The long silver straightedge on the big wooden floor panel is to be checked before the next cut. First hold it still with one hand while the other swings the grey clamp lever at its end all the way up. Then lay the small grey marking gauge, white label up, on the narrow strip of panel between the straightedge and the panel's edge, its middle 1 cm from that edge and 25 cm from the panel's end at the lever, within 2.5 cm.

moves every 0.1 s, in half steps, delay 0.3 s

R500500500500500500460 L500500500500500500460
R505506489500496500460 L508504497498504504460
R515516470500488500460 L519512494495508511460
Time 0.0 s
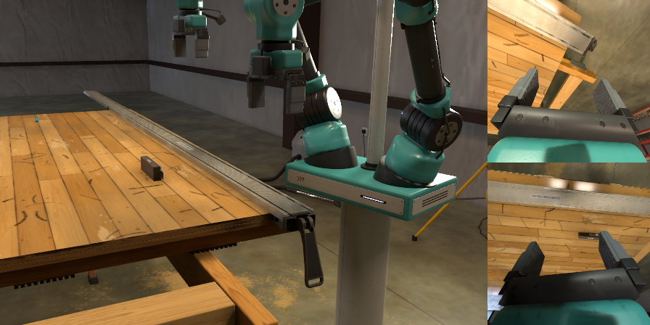C514 R461509611499600499566500425094 L513531491500600500566500425094

R525526449500480500460 L535520488490514519466
R532536434500472500460 L547530485485518526500
R538544420500466500460 L554538482483522530500
R545550411500462500460 L558544482479524532500
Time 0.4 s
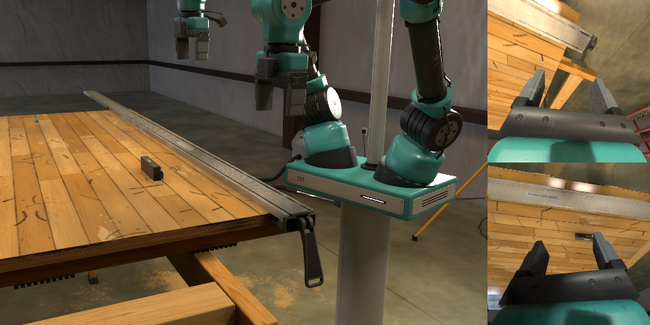C514 R463512607499600499570500429071 L516533490494600497562501422070

R545554407500462500460 L560550480477524534500
R545554407500462500461 L560556482478524536500
R545556405500460500500 L558566480476524537500
R545556409498460500500 L553568483476522537500
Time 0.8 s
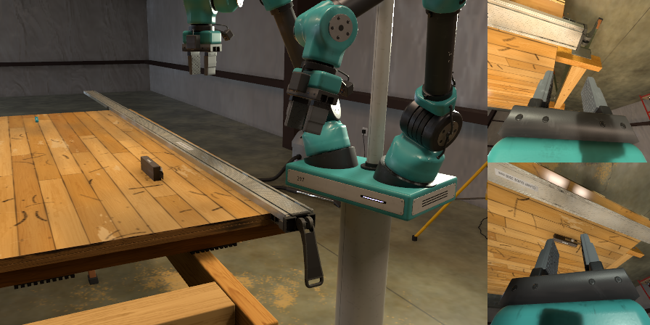C514 R472521589499600500586500449035 L528541486471595486548502412050

R545560409500462498500 L549576483476520537500
R543560409500462498500 L547580483474518539500
R543564407500460500500 L543590486474516541500
R543562411498460500500 L535592488474512541500
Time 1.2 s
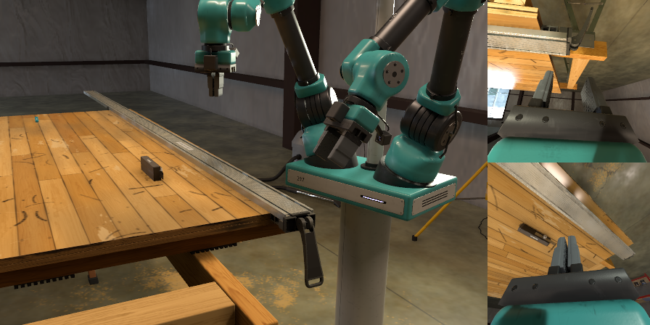C514 R482534569499600500597501477000 L540556482444580478532496405050

R541566413498460500500 L529594489474508541500
R543568411500460500500 L523596492474504543500
R541572413500460500500 L517594492474500545500
R538572420500462500500 L511588493474496543500
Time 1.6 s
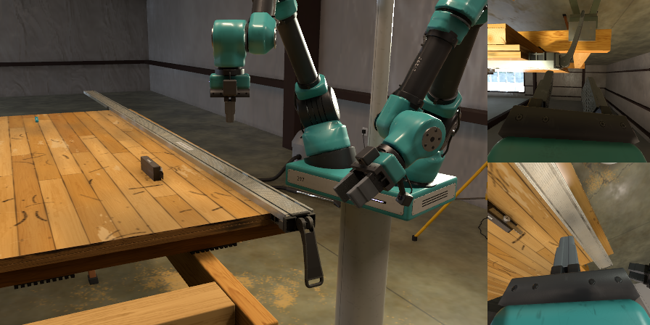C514 R491547550500600500600500506000 L548575480422555472524485404050

R535570426500468500500 L507580493478492540500
R530562439498476498500 L504564496481492534500
R523550453498486498500 L502548498485492526500
R516540464 L502536498488492519500
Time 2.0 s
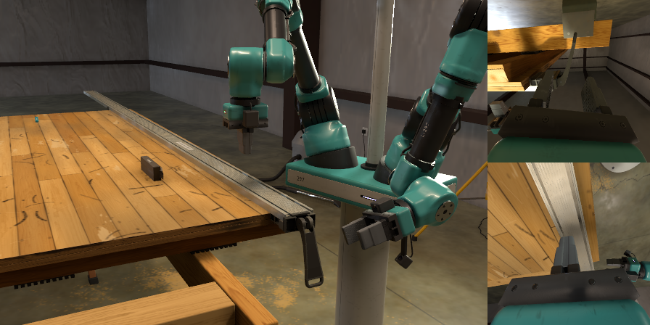C514 R500563531500600501594500535000 L552596478410522463531475408050

R510522481 L500520500491496513500
R503510492
hold
hold
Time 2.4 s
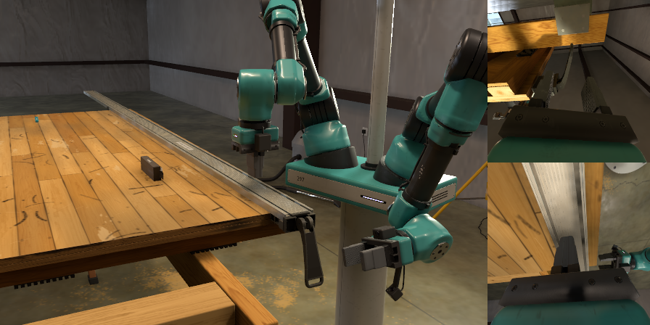C514 R505573522500600500590500543000 L553605478410502457541472413050

L500500500
R500504500
R500508500
R500514502
R500514502
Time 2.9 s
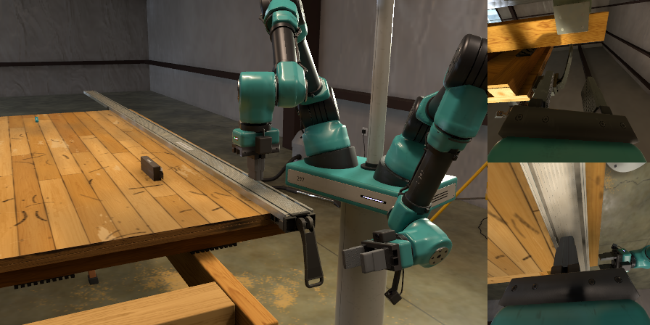C514 R505574521500600500590500543000 L553606478410500457541472413050

R500514500
R500514500
R500514500
R500512500
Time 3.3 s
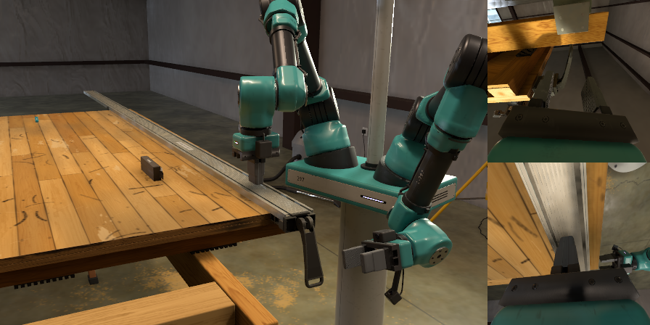C514 R505576521500600500590500543000 L553606478410500457541472413050

R500516500
R500524500
R500528500
hold
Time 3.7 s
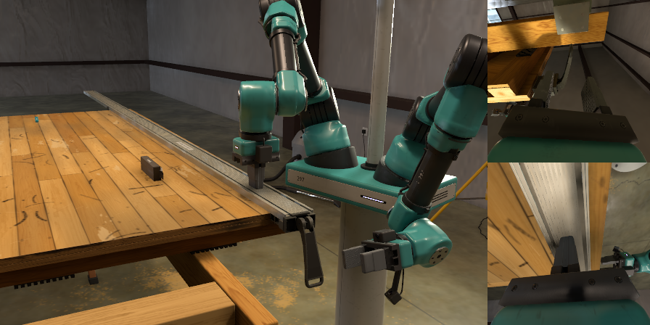C514 R505579521500600500590500543000 L553606478410500457541472413050

hold
R500530500 L479504488500500500491
R500532500 L455506474500500500480
R500536500 L438508466
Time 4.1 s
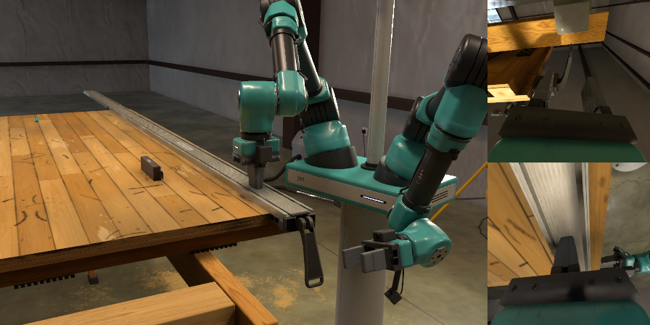C514 R505579521500600499590500543000 L553606478410500457541472413050

R500538500 L432508463
L428508461
L428506463
L436504468
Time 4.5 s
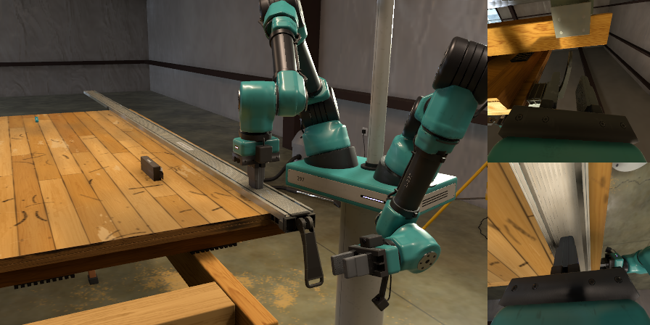C514 R505579521500600499590500543000 L543607472410500457541472413030

L451502475502498500478
L470500485
L487500491500500500500
L497498490492500497500
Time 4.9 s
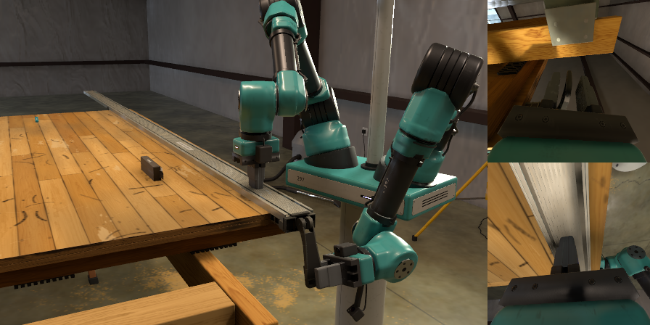C514 R505579521500600499590500543000 L529608465410500457541472413030

L504494481481500492500
L511484471466500483500
L514476460454500479497
L518464456441502472505
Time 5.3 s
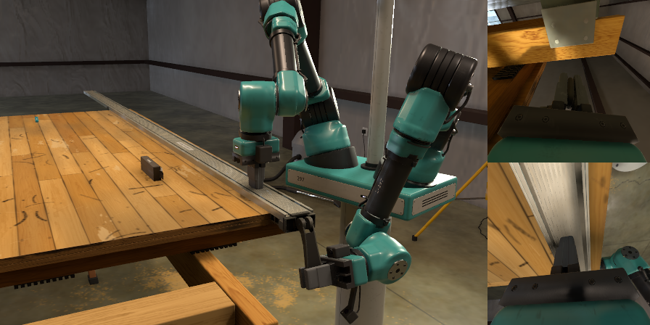C514 R505579521500600499590500543000 L526607463410500457541469414009

L518454456432502469500
L514450462430500467500
L511446469430500467500
L508442477430500467500
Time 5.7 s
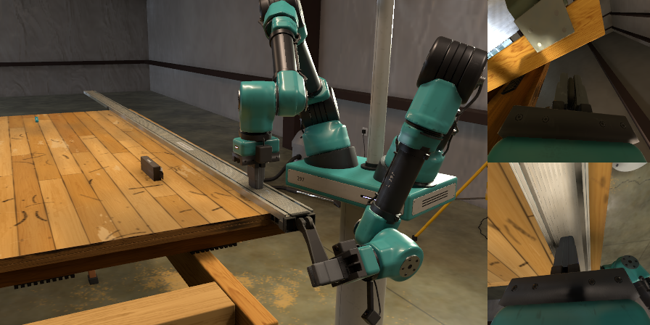C514 R505579521500600499590500543000 L530601455410500457533434432008

L504440483430500467510
R500540500 L499438492432500467506
L498434502430500469500
L495436511430502469500
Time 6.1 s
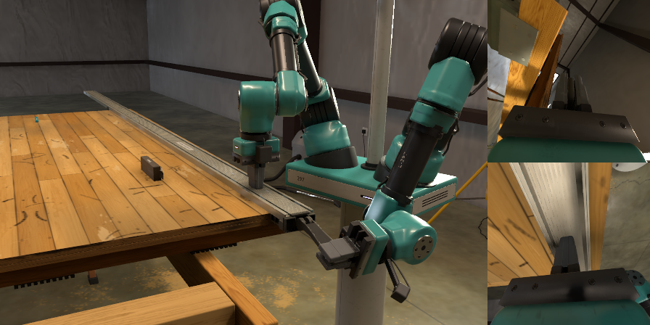C514 R505579521500600499590500543000 L533589450410500457513404473013

L492442517434500468500
L490448521441500472500
L488458523447500475500
L490470519458500482500
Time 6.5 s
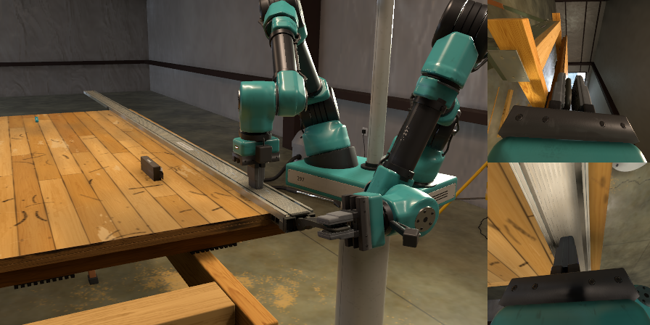C514 R505579521500600499590500543000 L532575451410500457489404524014

L490476519468502485500
L491484515477500488500
L493484515483500492500
L493486513490500497500
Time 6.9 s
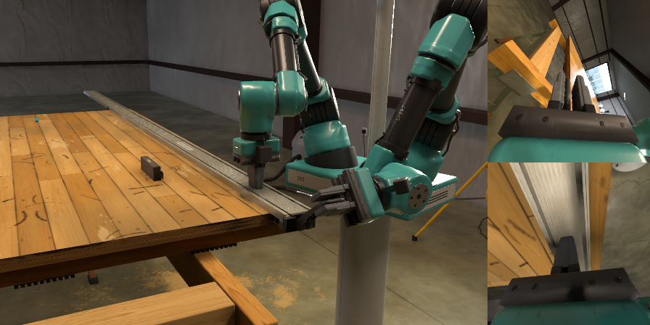C514 R505579521500600499590500543000 L530567455410500457473421556017

R502540500
hold
hold
R502530500 L497492506511500505525
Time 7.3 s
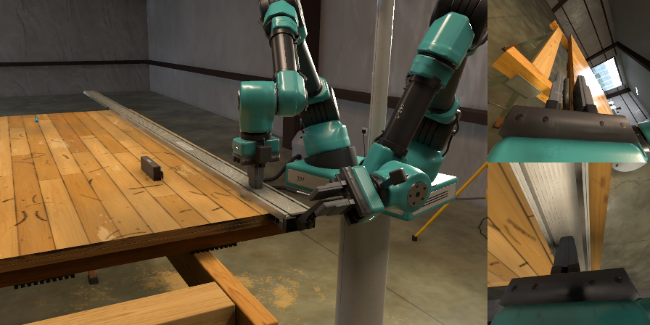C514 R505579521500600499590500543000 L529566456410500457470428563020

R500520500 L500498500523500510500
R496500502 L502500502517500508500
R485478510502500500540 L510504501
R464456522500500502540 L521502508
R447446534500500500540 L536500514
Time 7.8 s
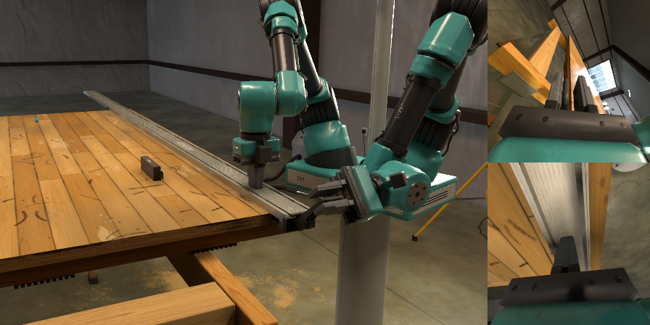C514 R505579521500600499590500543000 L529566456409500458474422556026

R432450545500500500540 L557498524
R421458550500500500536 L572498531502500500500
R415466555500498500500 L575496530
R413474557 L569494529
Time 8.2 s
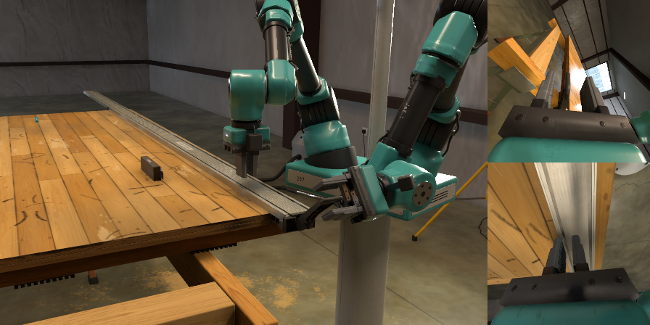C514 R498571526500600500590500543019 L534566458410500457475420554045

R410480559 L557492522
R409484557 L540496514
R407488558500498500500 L521498508
R409490557
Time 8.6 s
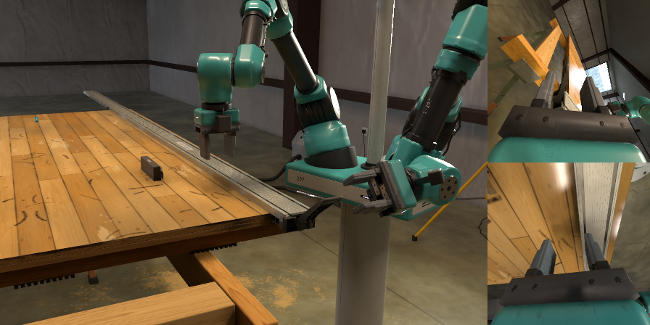C514 R480563537500600500590500544055 L549565465410500457474419553045

R409494557
R412498559
R419504553
R430506545500498502500
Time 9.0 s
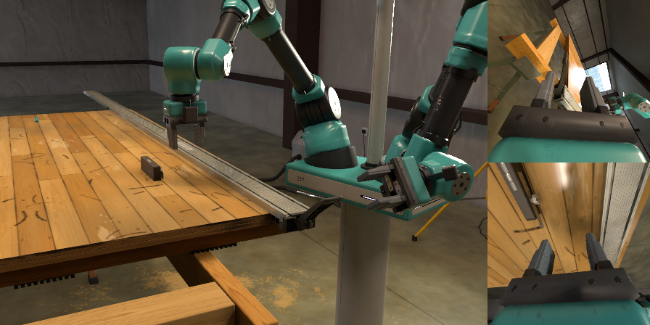C514 R460561550500600500589500545055 L555565467410500457475419553045

R447510534
R464512524
R481510512
hold
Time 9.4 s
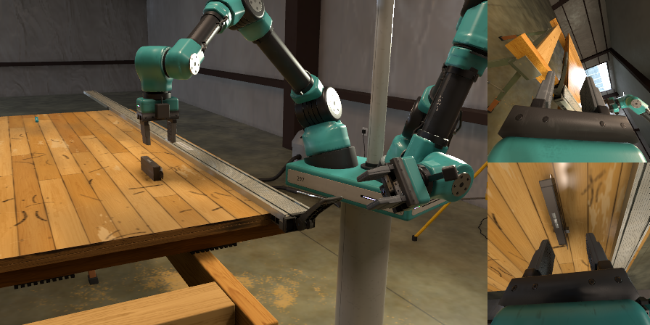C514 R442561561500600500589500545055 L555565467410500457475419553045

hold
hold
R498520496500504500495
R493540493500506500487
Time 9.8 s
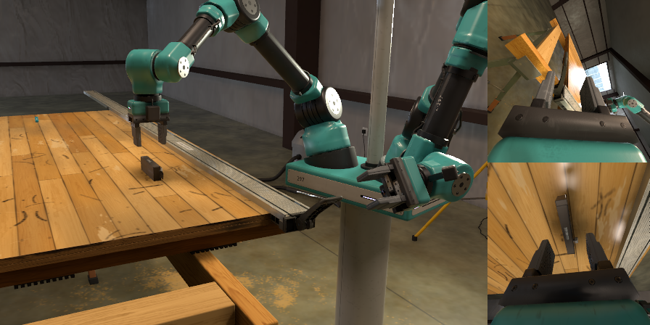C514 R437563564499600500589501546055 L555565467410500457475419553045

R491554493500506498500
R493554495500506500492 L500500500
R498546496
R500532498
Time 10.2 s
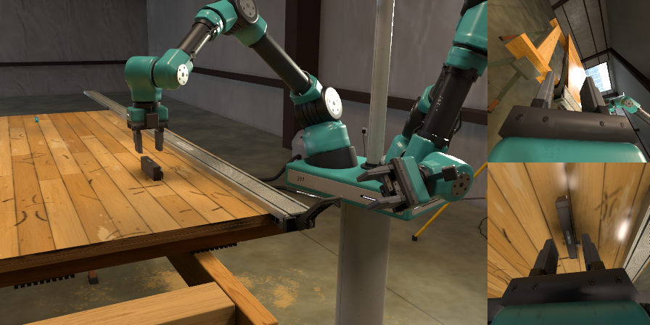C514 R436568563500600500590500543042 L555565467410500457475419553045

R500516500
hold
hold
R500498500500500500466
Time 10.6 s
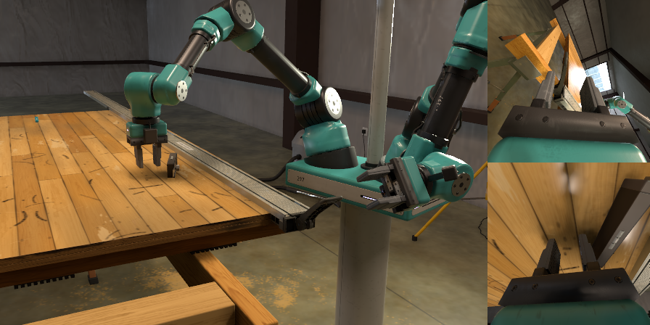C514 R436577562500600500591500541034 L555565467410500457475419553045

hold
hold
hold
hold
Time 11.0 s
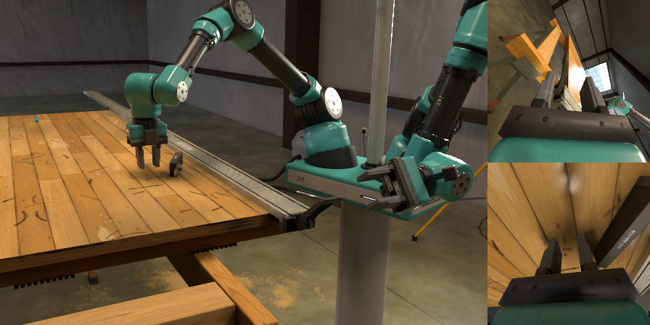C514 R436577563500600500591500541025 L555565467410500457475419553045

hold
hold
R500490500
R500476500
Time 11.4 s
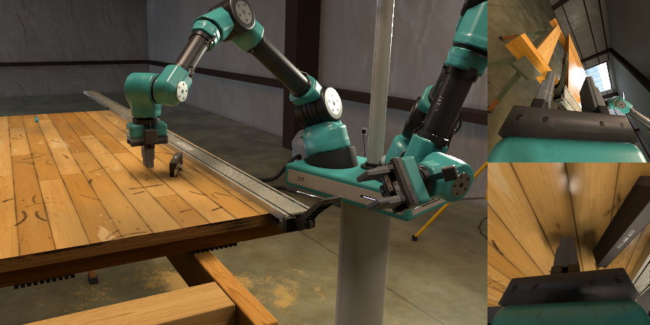C514 R436577562500600500591500541000 L555565467410500457475419553045

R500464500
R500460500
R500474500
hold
